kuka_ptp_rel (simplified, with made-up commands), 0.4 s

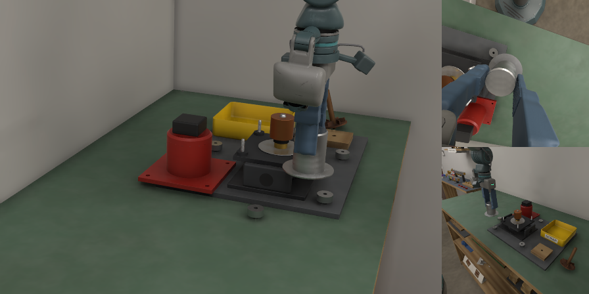R joints -28 29 113 1 38 11, 465 237 134, 0 0 -100, -29 96 1, 49. Torso joints 256. Camera 40 1086 488, 53 -77 -36, -82 -58 4

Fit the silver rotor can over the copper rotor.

PTP_REL {A1 7.99, A2 -1.79, A3 -7.17, A4 -0.04, A5 8.95, A6 -7.97}
GRIP(39.5)
